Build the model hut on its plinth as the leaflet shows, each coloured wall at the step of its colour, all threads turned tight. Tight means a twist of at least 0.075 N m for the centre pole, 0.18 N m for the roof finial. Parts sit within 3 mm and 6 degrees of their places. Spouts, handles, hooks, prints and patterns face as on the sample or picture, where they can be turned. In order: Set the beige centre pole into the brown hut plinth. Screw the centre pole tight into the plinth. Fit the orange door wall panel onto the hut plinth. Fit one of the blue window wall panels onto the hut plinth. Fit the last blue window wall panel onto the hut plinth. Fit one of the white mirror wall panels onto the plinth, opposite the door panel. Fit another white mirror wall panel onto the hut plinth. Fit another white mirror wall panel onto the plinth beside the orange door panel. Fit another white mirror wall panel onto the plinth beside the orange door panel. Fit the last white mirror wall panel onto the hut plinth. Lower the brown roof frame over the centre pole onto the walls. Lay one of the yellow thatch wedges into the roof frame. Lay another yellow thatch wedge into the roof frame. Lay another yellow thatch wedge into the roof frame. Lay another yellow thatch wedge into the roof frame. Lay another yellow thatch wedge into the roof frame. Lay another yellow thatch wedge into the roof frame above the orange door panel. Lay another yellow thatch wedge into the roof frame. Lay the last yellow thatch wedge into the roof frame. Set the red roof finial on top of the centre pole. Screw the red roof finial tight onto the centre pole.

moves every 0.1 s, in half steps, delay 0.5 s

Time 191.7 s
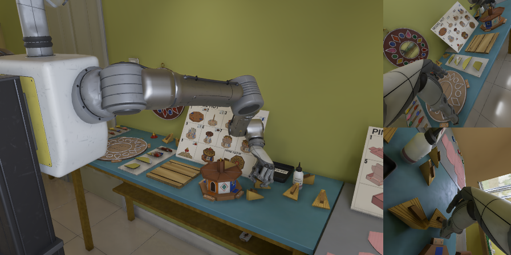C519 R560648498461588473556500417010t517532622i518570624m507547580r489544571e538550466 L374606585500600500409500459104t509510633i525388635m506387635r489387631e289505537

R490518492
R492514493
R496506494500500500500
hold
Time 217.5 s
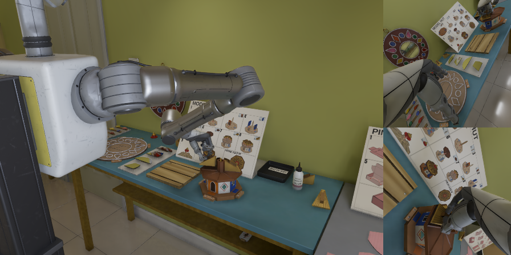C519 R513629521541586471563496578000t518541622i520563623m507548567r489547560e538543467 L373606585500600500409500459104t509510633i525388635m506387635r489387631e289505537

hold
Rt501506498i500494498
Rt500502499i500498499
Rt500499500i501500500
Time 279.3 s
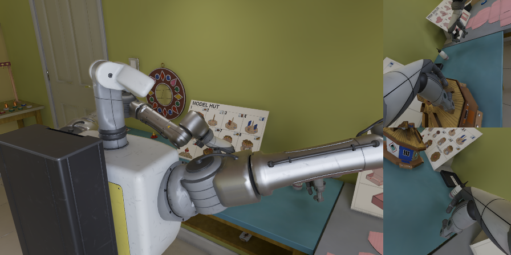C519 R604645470500600500493500600008t517533622i518568624m507547580r489544571e594552369 L528630499504600507401505484008t517467622i518433623m507453577r489456569e426572541

hold
Lt500502501i500499502
Lt498508507i499489509m499499511
Lt495523512i500475512m499490533
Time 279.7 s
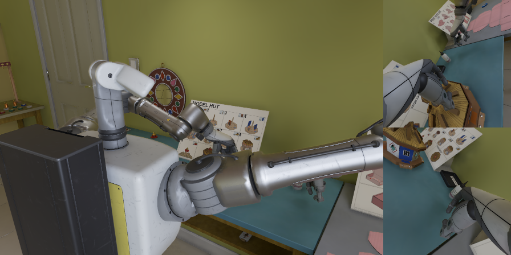C519 R604645470500600500493500600008t517533622i518568624m507547580r489544571e594552369 L528624499504600507401505484008t517467622i518431623m507453579r489456571e426567541

Lt493535510i505468509m499460549
Lt494532504i504472502m501438540
Li503485499m501448518
Li504494498m501473502
Lt500504499m501491499
hold
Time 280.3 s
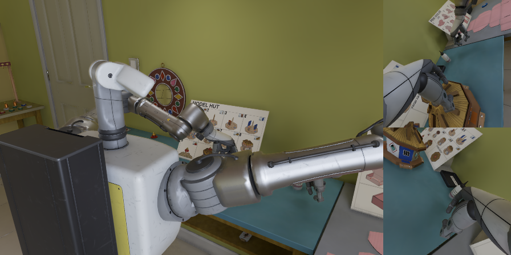C519 R604645470500600500493500600008t517533622i518568624m507547580r489544571e594552369 L528624499504600507401505484026t514477630i518417633m506453596r489456571e426567540

R496488499 L491494507i501496499m500499500
R496474499 L482488519
R496462499 L467478539
R496460499 L451470559
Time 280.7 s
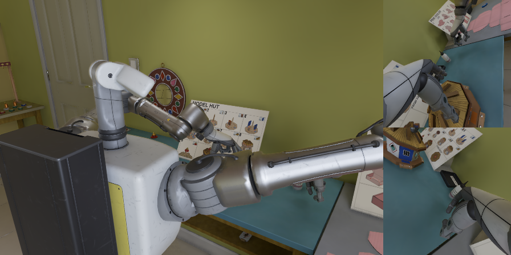C519 R604645470500600500493500600008t517533622i518568624m507547580r489544571e594552369 L528624499504600507401505484102t509508634i523390635m506390636r489456571e426567540

R496470501 L439472576e409474505
L432480584e402478501
R498496499 L430492589e403492497
L429506591e407502494
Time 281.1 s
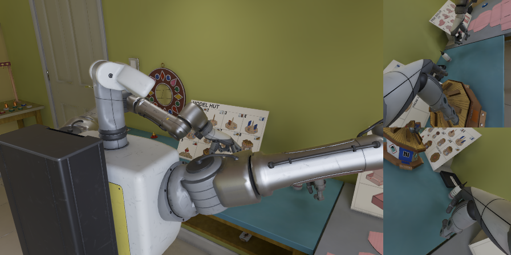C519 R604643470500600500493500600008t517533622i518568624m507547580r489544571e594551367 L527623501504600507401505484104t509510633i525389635m507388635r489456571e423566541

R498498499 L432512588e416504491
L437516581e428502489
L447516566e446502489
L462512548e467502492
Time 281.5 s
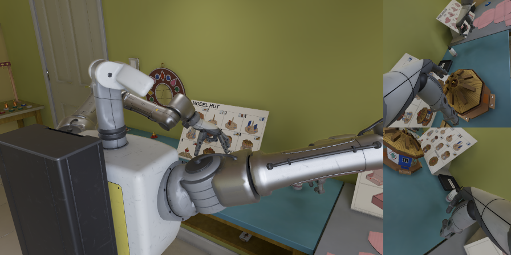C519 R603637470500600500493500600008t517533622i518568624m507547580r489544571e593550366 L515618516504600507401505484104t509510633i526388635m507388635r489456571e404561542

L478506526
L490502509
hold
hold
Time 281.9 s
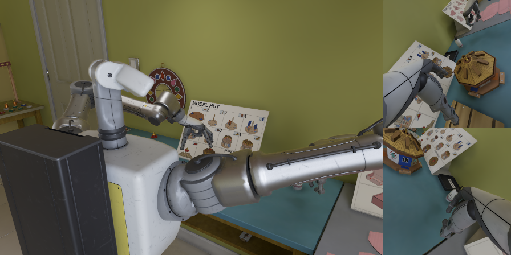C519 R604637470500600500493500600008t517533622i518568624m507547580r489544571e593550366 L500620535504600506401505484104t509510633i526388635m507388635r489456571e385562540

hold
hold
hold
R496496501
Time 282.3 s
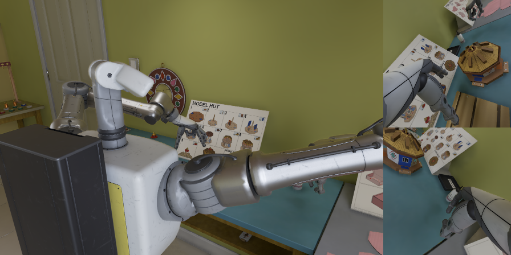C519 R604637470500600500493500600008t517533622i518568624m507547580r489544571e593550366 L495622542504600506401505484104t509510633i526388635m507388635r489456571e380562538

hold
R496498501
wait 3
B507500500
B519502500
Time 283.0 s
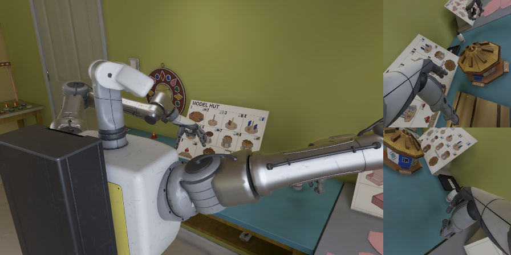C519 R603637470500600500493500600008t517533622i518568624m507547580r489544571e593550366 L495622542504600507401505484104t509510633i526388635m507388635r489456571e380562538

B531503500
B540504500
B545504500
B543504500
B537504500
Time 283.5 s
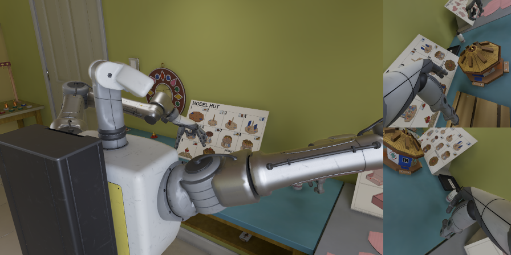C519 R603637470500600500493500600008t517533622i518568624m507547580r489544571e593550367 L495622542504600507401505484104t509510633i526388635m507388635r489456571e380562539

B525503500
B511501500
hold
hold
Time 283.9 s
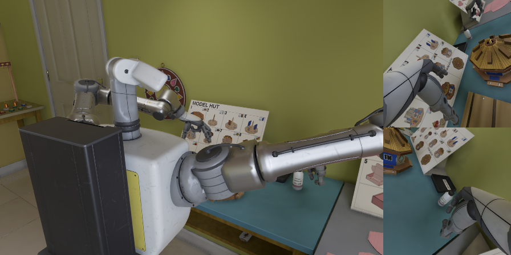C519 R610638483500600500492500600008t517533622i518568624m507547580r489544571e600550382 L502623556504600506401505484104t509510633i526388635m507388635r489456571e388562554

R498498499
hold
hold
hold
